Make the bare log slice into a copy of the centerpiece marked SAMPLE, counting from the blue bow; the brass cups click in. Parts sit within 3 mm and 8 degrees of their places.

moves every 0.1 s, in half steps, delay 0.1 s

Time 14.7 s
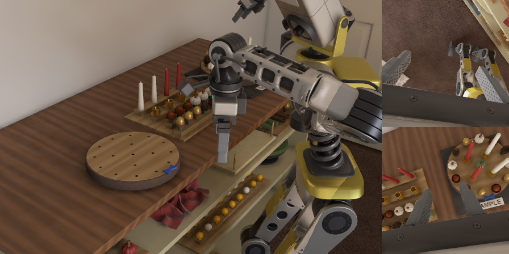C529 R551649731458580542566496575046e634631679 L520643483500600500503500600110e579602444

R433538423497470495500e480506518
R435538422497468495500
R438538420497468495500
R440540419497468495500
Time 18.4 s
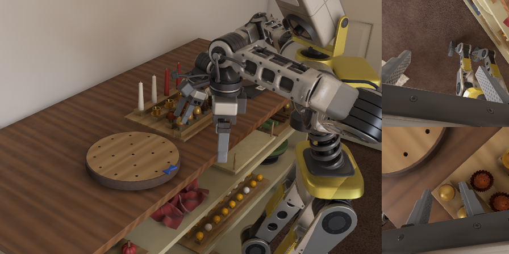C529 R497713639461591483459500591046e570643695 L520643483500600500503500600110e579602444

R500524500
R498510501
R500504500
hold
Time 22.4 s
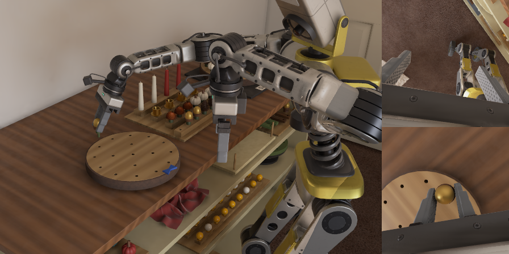C529 R431703603463591481457501590030e516648646 L520643483500600500503500600110e579602444

hold
R499518503
R498536505
R498540505498500501500
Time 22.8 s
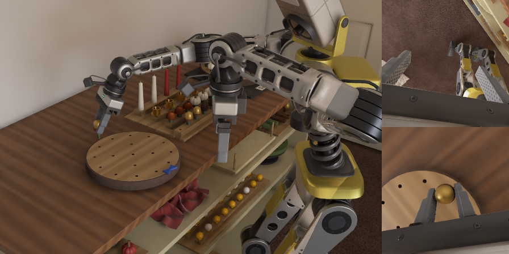C529 R431707604463591481457501590030e516649645 L520643483500600500503500600110e579602444

R499534503
R501528502
R499518498
R500512500
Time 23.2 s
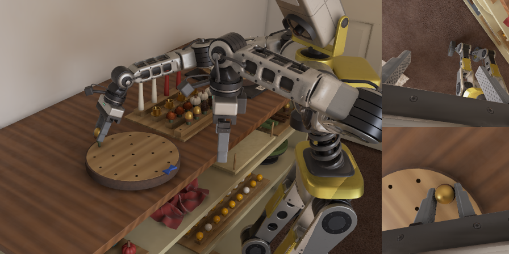C529 R431713604462590481457501590030e517652645 L520643483500600500503500600110e579602444

R502510499
hold
hold
hold
R500508500
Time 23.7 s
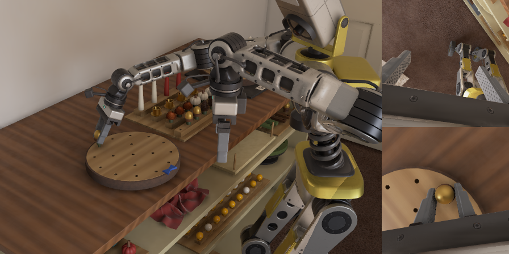C529 R431714604462590481457501590030e517653644 L520643483500600500503500600110e579602444

R501516502
R500516500
R500510500
R500506500
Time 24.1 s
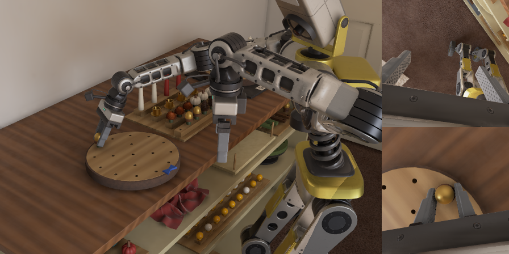C529 R431717604462590481457501590030e517654643 L520643483500600500503500600110e579602444

hold
hold
R501504502502500499511
hold
hold
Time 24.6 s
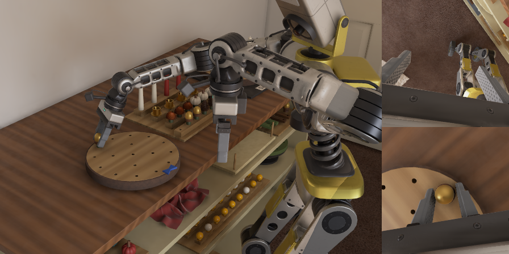C529 R431717604462591481457501590041e517654643 L520643483500600500503500600110e579602444

hold
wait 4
R499498498
hold
hold
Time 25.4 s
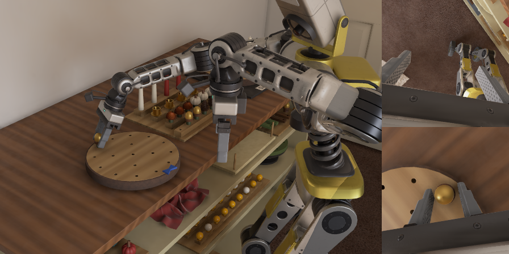C529 R431717604462591481457501590041e517654643 L520643483500600500503500600110e579602444

hold
R502468499
R506438503
R527430519500498500500
R555444533500496500500
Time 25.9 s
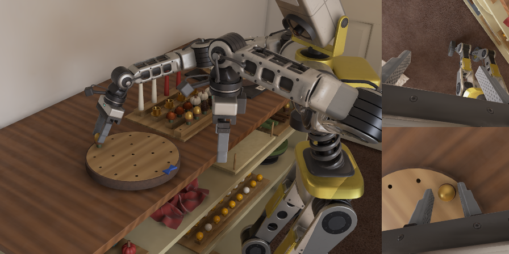C529 R431710605462591481457500590041e517651646 L520643483500600500503500600110e579602444

R577468546500492500500
R591490554499490498500
R596502556499492498500
R596504556499492498500
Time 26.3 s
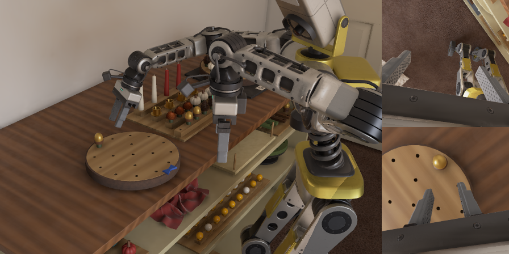C529 R447702614463591480452500588041e527648666 L520643483500600500503500600110e579602444

R596504556499490498500e583488577
R596502556499490498500e584486567
R596502556500490500500e589484560
R596504556500490500500
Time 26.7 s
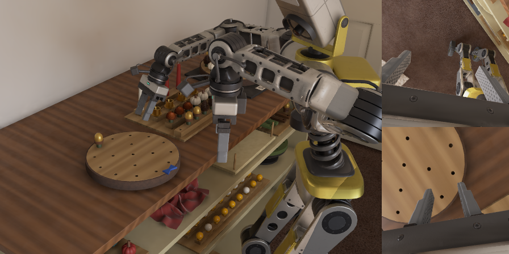C529 R468703627464590477447500585041e544646683 L520643483500600500503500600110e579602444

R596504556499490498500
R596504556499490498500
R594502557499492498500
R590502553499492498505
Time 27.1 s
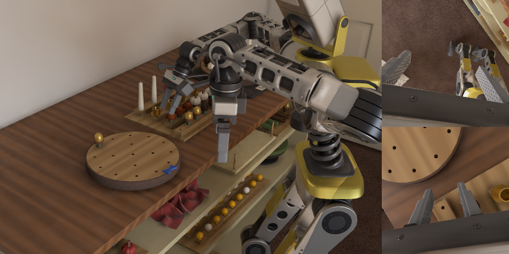C529 R488703639466590474441500580041e566641694 L520643483500600500503500600110e579602444

R572502542500492500500
R551502529
R525502516501498497500
hold
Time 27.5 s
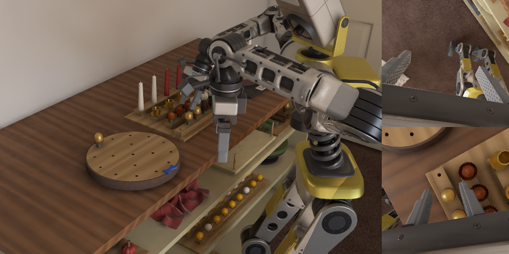C529 R505703649467590473437500578046e585636696 L520643483500600500503500600110e579602444

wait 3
R500500500
hold
hold
R500518500
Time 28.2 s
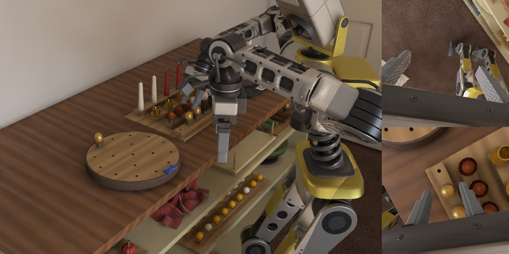C529 R505703649468591473437501577046e585636696 L520643483500600500503500600110e579602444

R500536500
R500546500
R502548499
R500544500
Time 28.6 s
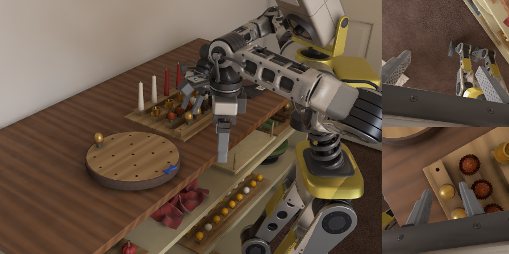C529 R505710649468591473437501577046e583637696 L520643483500600500503500600110e579602444

R501538502501500502500
R500524500
R500510500
R500504500
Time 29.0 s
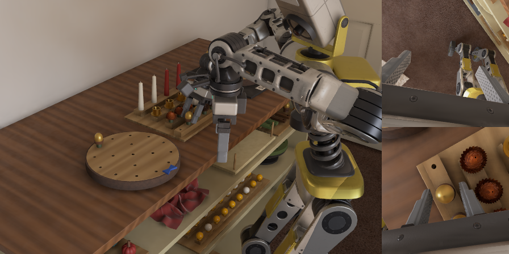C529 R505718649467591473437500577046e581639696 L520643483500600500503500600110e579602444

hold
hold
R502500499500500500460
R502500499500500500460
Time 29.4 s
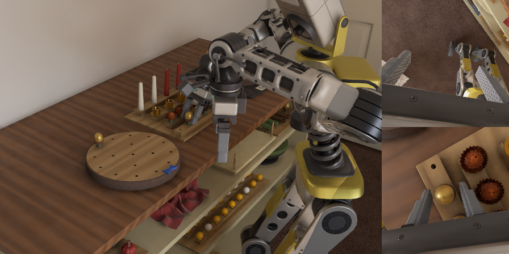C529 R505718649467591473437500577046e580639696 L520643483500600500503500600110e579602444

R500500500500500500466
hold
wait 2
R500474500
R498448497
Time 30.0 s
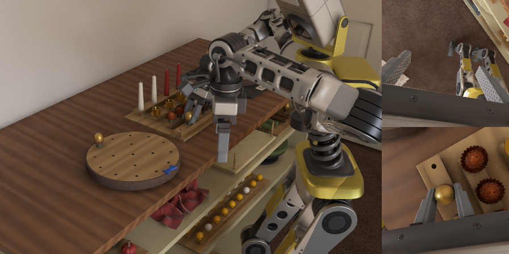C529 R505718649467591473437500577029e581639696 L520643483500600500503500600110e579602444

R493436476
R485440453
R477460430
R472484415
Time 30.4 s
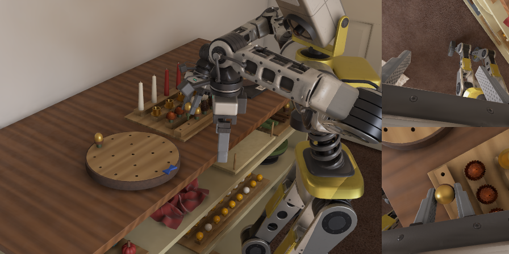C529 R504706644467591473437500577029e581638696 L520643483500600500503500600110e579602444

R471494408e419520486
R473496407
R472498410
R472500410
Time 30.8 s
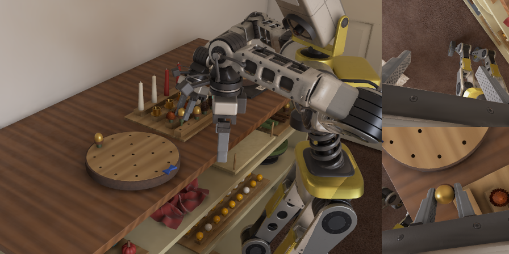C529 R498703625467591473436500577029e563643693 L520643483500600500503500600110e579602444

R473498412
R475496415
R480496433e438506459
R485498453e457502469
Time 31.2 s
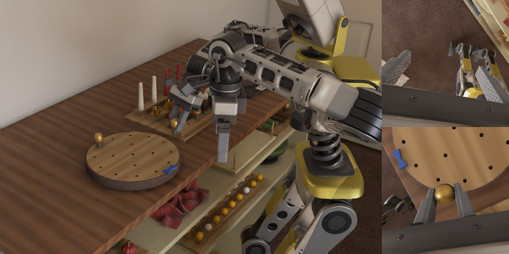C529 R492703605467591473437500577029e545648683 L520643483500600500503500600110e579602444

R492500477
R499500494498498501500
hold
R500500500500500500500
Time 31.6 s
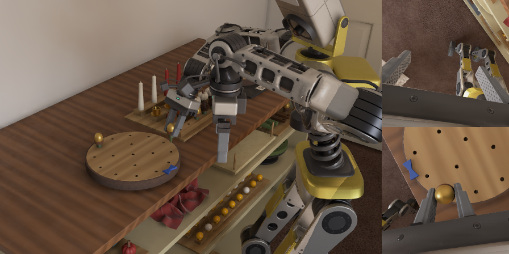C529 R490703599467590473436500577029e539649679 L520643483500600500503500600110e579602444

hold
R500504500
R501518502
R501534502
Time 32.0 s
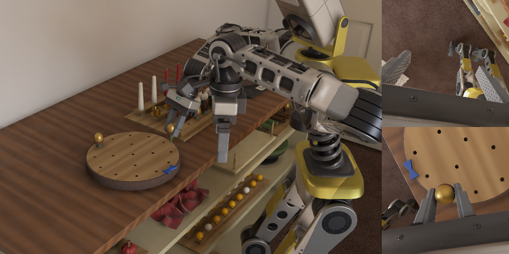C529 R490704599467590473436500577029e539649679 L520643483500600500503500600110e579602444

R501538502
R500536500
R500528500
R501522502
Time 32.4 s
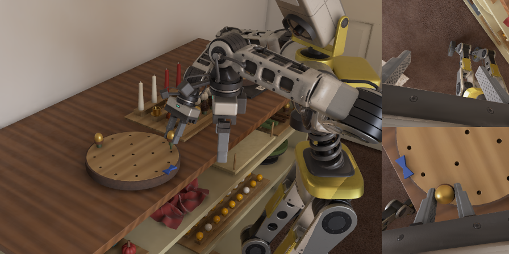C529 R490711599467590473436500577029e540652678 L520643483500600500503500600110e579602444

R500518500
R500518500
R500518500
R500514500
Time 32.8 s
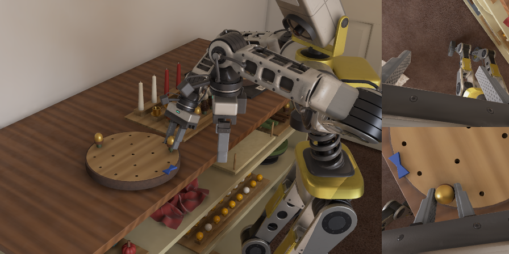C529 R490715599467590473436500577029e540654678 L520643483500600500503500600110e579602444

R500508500
hold
hold
R500504500502500499511
hold
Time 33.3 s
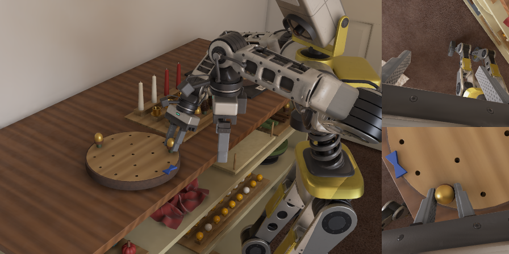C529 R490717599467590473436500577029e540655677 L520643483500600500503500600110e579602444

hold
hold
hold
hold
R500468500
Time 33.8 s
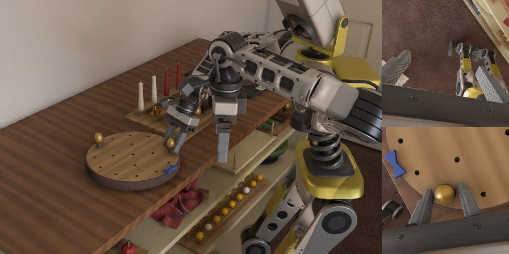C529 R490717599467591473436500577040e540655677 L520643483500600500503500600110e579602444

R503436505
R512430533
R522446563
R532470585
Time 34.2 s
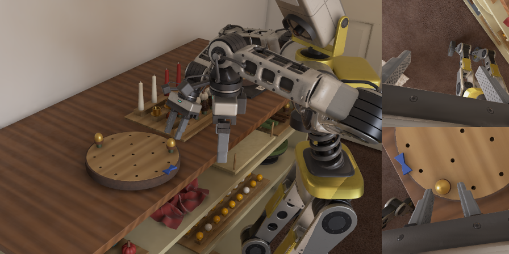C529 R493704606467591473436499577040e546648684 L520643483500600500503500600110e579602444

R536490597
R539500602499500498500
R540502604
R540502604
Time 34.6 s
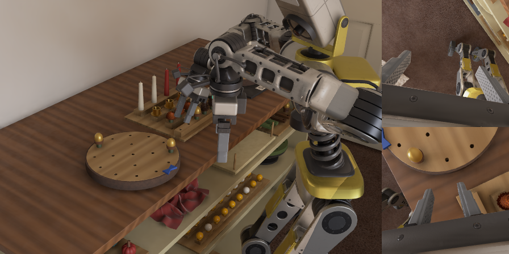C529 R501703628467591473436500577040e569642694 L520643483500600500503500600110e579602444

R538500603
R538500603
R538502600500500500506
R533504587
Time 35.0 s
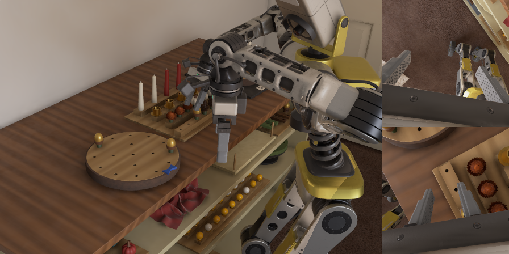C529 R508703648467590473436500577040e585636696 L520643483500600500503500600110e579602444

R525504564e544490496
R513502534502500499500
hold
hold
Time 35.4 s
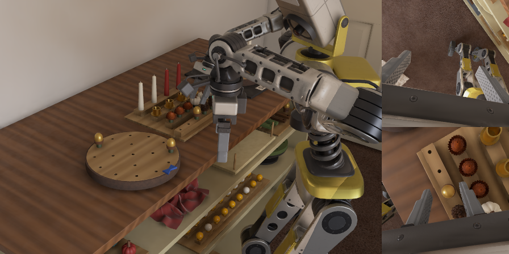C529 R513703660467591473436500577046e596632696 L520643483500600500503500600110e579602444

R500500500
hold
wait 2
R500518500
R500536500
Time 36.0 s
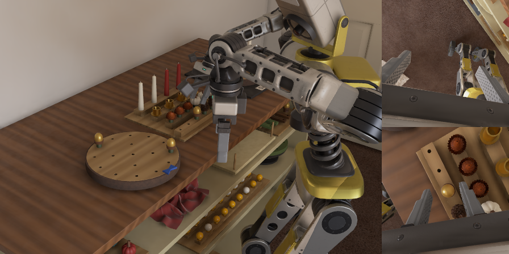C529 R513704660467591473436500577046e596632696 L520643483500600500503500600110e579602444

R500546500
R498548501
R498544501
R500536500
